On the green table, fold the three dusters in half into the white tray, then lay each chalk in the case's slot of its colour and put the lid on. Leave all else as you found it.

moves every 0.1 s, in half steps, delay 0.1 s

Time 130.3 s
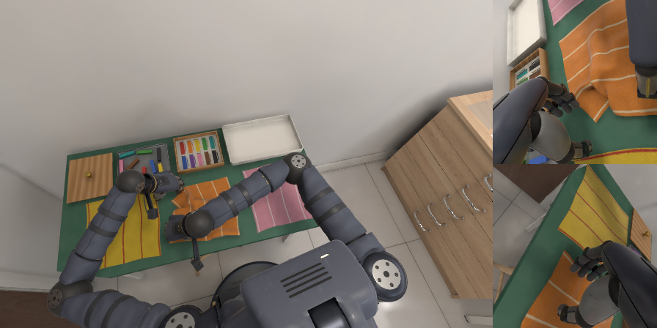C561 R455716300516596523402518493050t515514624i521579625m504579625r487580621l472582609e540663335 L436716333476597502417480447050t515486624i521421626m504420625r487420621l473418609e395683253

R485516499 L485514494496500499500
R489518500 L492518496
R493518498 L495520498
R497520499 L495520498497500499500
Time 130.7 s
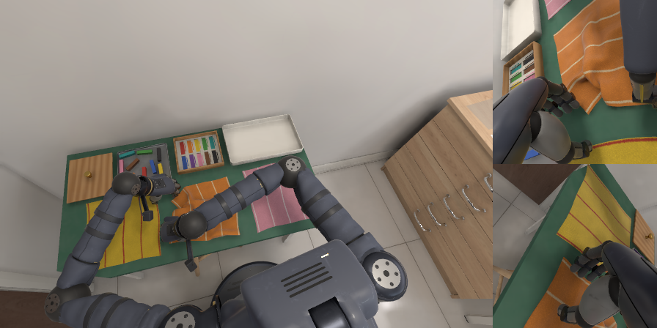C561 R451720299515596522402517493050t515514624i521579625m504579625r487580621l472582609e537665333 L433719332476597500417479448050t515486624i521421626m504420625r487420621l473418609e395683250

R497520499 L497520499
R496520499 L498520501
R497518499 L497520499
R499516496 L496516499
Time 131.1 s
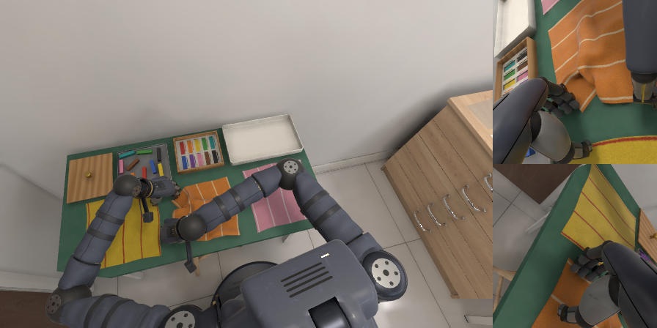C561 R450724299515596522402517493050t515514624i521579625m504579625r487580621l472582609e536667332 L432724332477597499417479448050t515486624i521421626m504420625r487420621l473418609e395685250

R500508494 L495508504
R503506490 L490506508503500503500
R502506487e494516494 L483504512506500504500
R502506480i502502501e496522495 L480504515506498506500i500499500
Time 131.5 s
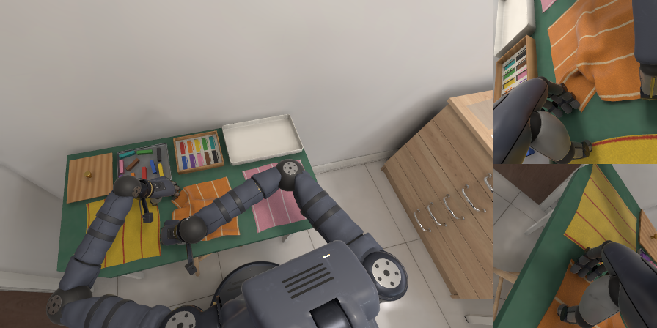C561 R450725298515596523402516494049t515514624i520578625m504579625r487580621l472582609e535668332 L431725333476597501417480448050t515486624i521421625m504420625r487420621l473418609e395685249

R503506478e496522495 L480506515506498506500
R504504480e496520495 L482504515508500506500
R504506480i503503501e496514495 L480504515508500506500i499499500
R504506480i503503501 L480504515506498506500
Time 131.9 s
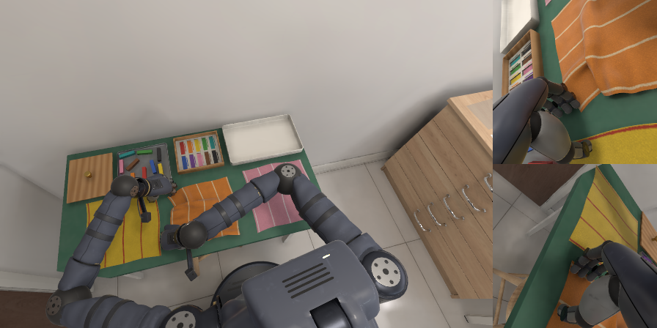C561 R451725294514596522402516494049t515514624i520578625m504579625r487580621l472582609e535672331 L427725336473596506418480447050t515486624i522421625m504420625r487420621l473418609e395685249

R503506478i503504501 L482504515506498506500
R504506480 L484504514508500506500i499499500
R502508482i503504500 L485504512506500506500
R502508487 L488504508504498505500
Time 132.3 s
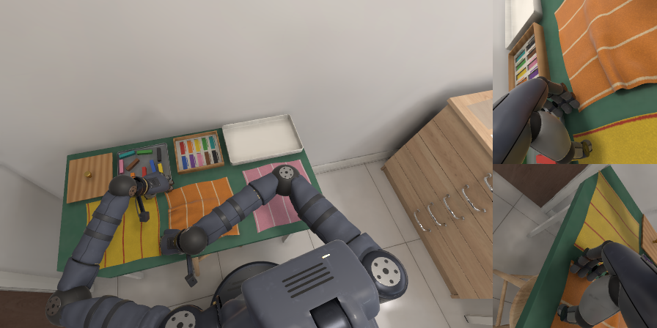C561 R451725291514596523401516494049t515514624i520578626m504579625r487580621l472582609e533673330 L424725339470595511418481445050t515486624i521421625m504420625r487420621l473418609e395685249

Ri503504500 Li499500501
hold
R502506495i503504500
hold
R502506495
